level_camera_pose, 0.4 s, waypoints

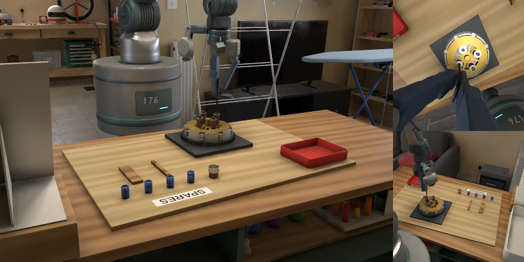R 68 255 1163, 0 100 -1, -96 0 29, 4. Base. Camera 431, 0 32 95, 100 -1 0
R517564541500600499404500529004 B500500500

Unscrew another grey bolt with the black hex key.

R518564537500600500464501593000
